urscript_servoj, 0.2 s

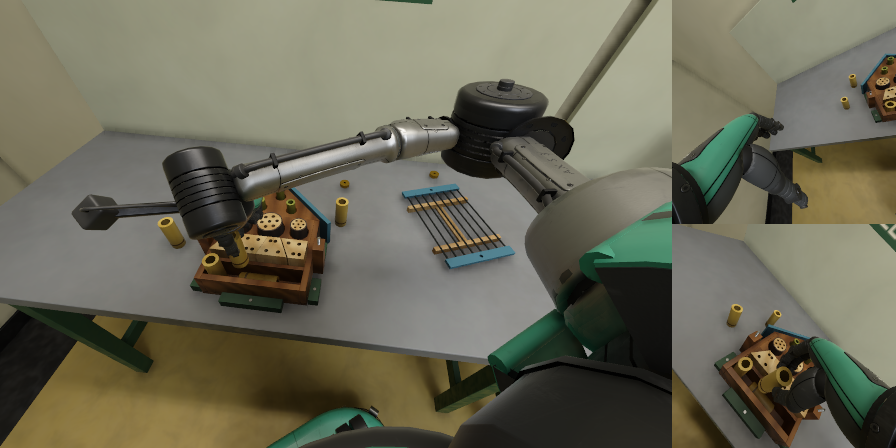R joints 90 33 -90 124 47 -98 103, 429 -33 152, 3 3 -100, 97 -24 2, 23, tips 15 28 124, 23 68 126, 6 65 125, -10 43 57, -22 41 52. L joints 108 85 -62 117 94 -91 24, 410 331 396, 0 0 -100, -99 16 0, 96, tips 15 12 123, 21 -106 124, 4 -106 125, -13 -107 122, -28 -104 102. Torso joints 272. Base. Head -28 43. Camera 114 -39 505, 58 -34 -74, -46 -88 4
servoj([1.5646, 0.5779, -1.5675, 2.1711, 0.8170, -1.7118, 1.7981]) # right
rq_move(193) # right
set_thumb([0.015, 0.028, 0.124]) # right
set_index([0.023, 0.068, 0.126]) # right
set_middle([0.006, 0.065, 0.125]) # right
set_ring([-0.010, 0.043, 0.057]) # right
set_little([-0.022, 0.041, 0.052]) # right
servoj([1.8766, 1.4768, -1.0797, 2.0400, 1.6476, -1.5903, 0.4269]) # left
rq_move(0) # left
set_thumb([0.015, 0.012, 0.123]) # left
set_index([0.021, -0.106, 0.124]) # left
set_middle([0.004, -0.106, 0.125]) # left
set_ring([-0.013, -0.107, 0.122]) # left
set_little([-0.028, -0.104, 0.102]) # left
set_torso([0.272])
set_base([0.000, 0.000, 0.0000])
set_head([-0.4860, 0.7499])

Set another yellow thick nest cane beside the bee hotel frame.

servoj([1.6122, 0.4812, -1.4986, 2.0686, 0.8915, -1.7551, 1.7532]) # right
rq_move(233) # right
set_thumb([0.016, 0.031, 0.123]) # right
set_index([0.024, 0.065, 0.125]) # right
set_middle([0.006, 0.064, 0.125]) # right
set_ring([-0.010, 0.042, 0.059]) # right
set_little([-0.021, 0.041, 0.053]) # right
servoj([1.8753, 1.4785, -1.0807, 2.0380, 1.6478, -1.5882, 0.4238]) # left
set_base([0.000, 0.000, -0.0001])
